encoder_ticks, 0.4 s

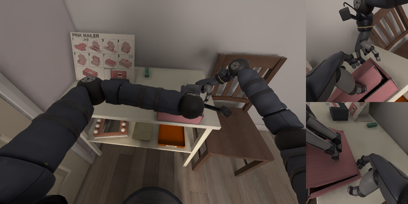R joints 60 34 -43 73 83 -85 -12, 596 -186 823, -34 14 -93, 68 72 -15, 63, tips 15 9 125, 23 88 125, 6 85 125, -10 40 66, -22 39 60. L joints 82 5 -90 106 24 -89 88, 520 -126 878, 36 -8 -93, -91 20 -37, 57, tips 16 -8 125, 24 -80 125, 7 -79 125, -10 -40 66, -21 -39 60. Torso joints 562. Base. Head 6 47. Camera 129 8 1273, 68 7 -73, 10 -99 0
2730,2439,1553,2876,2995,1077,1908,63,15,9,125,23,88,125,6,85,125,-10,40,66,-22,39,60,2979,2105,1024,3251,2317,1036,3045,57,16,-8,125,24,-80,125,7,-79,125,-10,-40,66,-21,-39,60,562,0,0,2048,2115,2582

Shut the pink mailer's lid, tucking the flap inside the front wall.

2729,2438,1553,2878,2998,1074,1906,60,15,9,125,25,83,126,6,85,125,-10,40,65,-22,39,60,2955,2102,997,3252,2276,1034,3063,37,15,-20,124,24,-80,125,7,-79,125,-10,-40,66,-21,-39,60,561,0,0,2048,2115,2583
